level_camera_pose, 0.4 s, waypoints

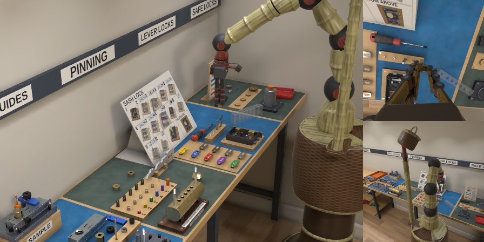R 179 986 2304, 1 100 9, 25 -9 96, 18. Base. Camera 1137, 0 43 90, 100 0 0
R545746826501600509525491596018 B500500500

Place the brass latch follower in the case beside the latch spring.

R559748800501600503538497592010
